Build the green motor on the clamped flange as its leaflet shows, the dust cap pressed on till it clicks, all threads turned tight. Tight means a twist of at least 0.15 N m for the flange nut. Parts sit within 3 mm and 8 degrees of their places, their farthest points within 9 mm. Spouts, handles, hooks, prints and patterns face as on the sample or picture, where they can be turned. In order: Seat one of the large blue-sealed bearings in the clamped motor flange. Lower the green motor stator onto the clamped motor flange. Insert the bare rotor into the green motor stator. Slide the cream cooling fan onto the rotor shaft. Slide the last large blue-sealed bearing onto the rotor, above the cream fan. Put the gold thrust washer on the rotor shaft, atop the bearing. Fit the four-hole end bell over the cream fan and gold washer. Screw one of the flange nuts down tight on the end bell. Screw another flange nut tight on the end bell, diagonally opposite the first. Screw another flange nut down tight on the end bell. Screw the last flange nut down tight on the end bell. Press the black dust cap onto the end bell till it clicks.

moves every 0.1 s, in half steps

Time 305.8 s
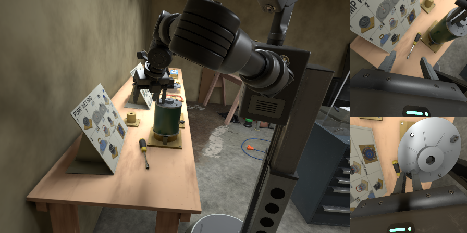C523 R490592503500600500591500540016e527492545 L478567438476587544588500548065e513503349

R500500500500370500500e505484487
R500500500500370500500e503494495
R500500500500372500500
R500500500500372500500e500500502
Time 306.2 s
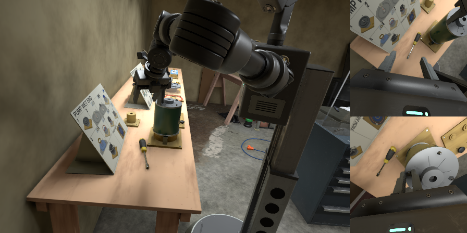C523 R490592503500600500531500595016e528490543 L478567438476587544588500548065e513503349

R500498502500372500500e500498502
R502500500500370500500e499502504
R500500500498370500500e500500502
R500500500498368500500e500500502
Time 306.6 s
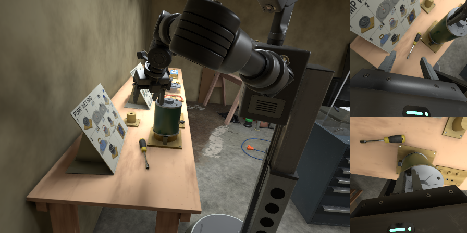C523 R490592503500600500450500587016e528490543 L478567438476587544588500548065e513503349

R500500502500370500500e500500502
R500500502500370500500e498502500
R500500500500370500500e500500498
R500500500500372500500e500500500
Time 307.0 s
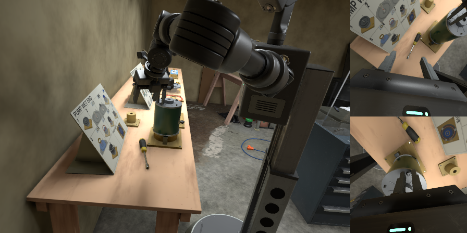C523 R490592503500600500405500531016e528490543 L478567438476587544588500548065e513502349

R500500500500370500500e502498498
R500498500500370500500e500500500
R500498500500372500500e498502502
R502500500500370500500
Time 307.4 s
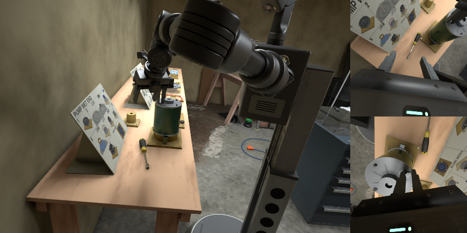C523 R490592503500600500419500442016e528490543 L478567438476587544588500548065e513502349

R502500500500370500500
R502500500500394500500
R500498500500440500500
hold
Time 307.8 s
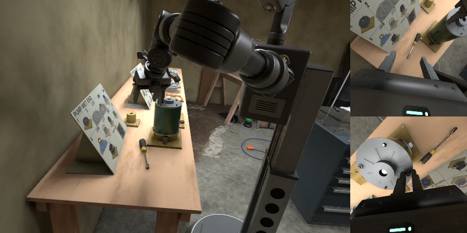C523 R490592503500600500464500407016e529487541 L478567438476587544588500548065e513502349

hold
R498500502500500500491
R500500502
hold
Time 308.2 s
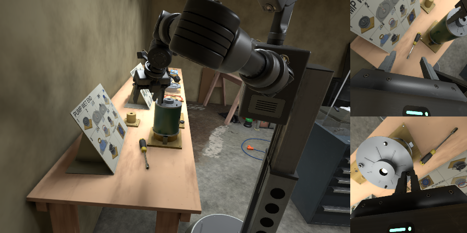C523 R490592503500600500464500407011e529487541 L478567438476587544588500548065e513502349

hold
R500500498500526500500
R500500498500570500496
R500500498500608500500
R500500498500626500500
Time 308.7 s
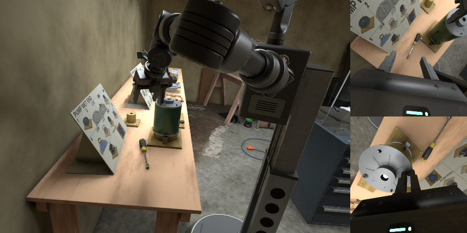C523 R490592503500600501442501419011e528489543 L478567438476587544588500548065e513502349

R500500498498632500500
R500500498498630500500
R500500498500630500500
R500500498500630500500
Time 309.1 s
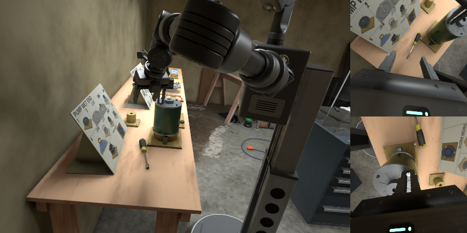C523 R490592503500600500400500499011e526495547 L478567438476587544588500548065e513502349

R500500498500630500500
R500500498500632502500
R500500498500630502500
R500500498500630500500e494524509
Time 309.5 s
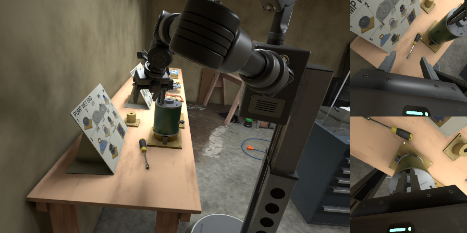C523 R490592503500600500432500574011e525501550 L478567438476587544588500548065e513502349

R500500498500630500500e499508504
R500500498500632500500e500500500
R500500498500630500500e500500500
R500500498500630500500e500500500
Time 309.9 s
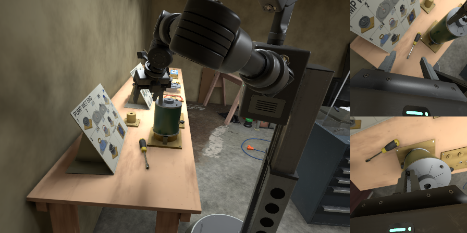C523 R491592503500600500510500600011e524502550 L478567438476587544588500548065e513502349

R500500498500630500500e500500500
R500500498500630500500e500500500
R500500500502630500500e500502500
R500500500502630500500e502496498
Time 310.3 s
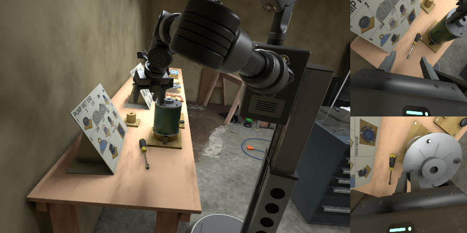C523 R490592503500600500581500559011e524502551 L478567438476587544588500548065e513503349

R500500500502628500500e500500498
R500500500500630500500e500498498
R500500500500630500500e498506500
R500500500500630500500e500500498
